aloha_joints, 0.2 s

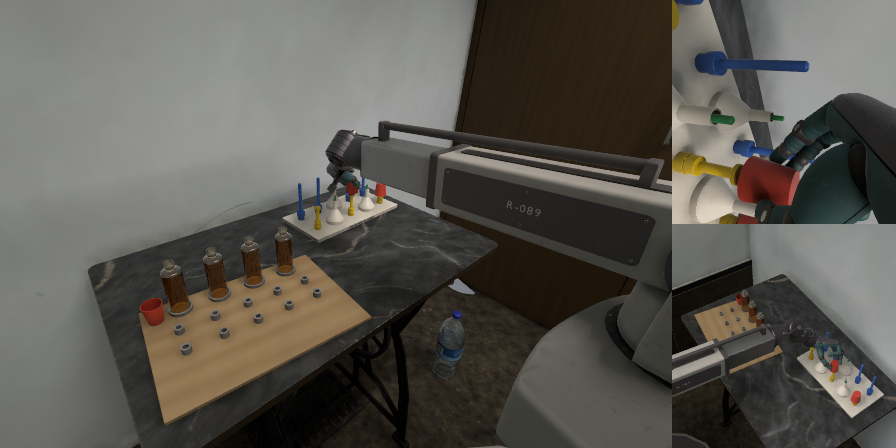R joints -11 86 160 -46 -48 1, 816 19 125, 17 -69 -70, 97 24 0, 29, tips 15 24 122, 23 69 123, 6 66 123, -8 30 71, -17 31 64. Torso joints 561. Base. Camera -5 488 499, 78 -40 -48, -45 -89 1
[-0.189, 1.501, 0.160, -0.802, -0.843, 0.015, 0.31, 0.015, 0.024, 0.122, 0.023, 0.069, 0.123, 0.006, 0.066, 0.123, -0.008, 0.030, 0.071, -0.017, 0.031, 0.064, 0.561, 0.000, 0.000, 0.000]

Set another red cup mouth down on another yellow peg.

[-0.184, 1.503, 0.163, -0.771, -0.851, -0.006, 0.15, 0.015, 0.029, 0.121, 0.024, 0.066, 0.122, 0.006, 0.063, 0.122, -0.008, 0.029, 0.070, -0.016, 0.031, 0.064, 0.561, 0.000, 0.000, 0.000]
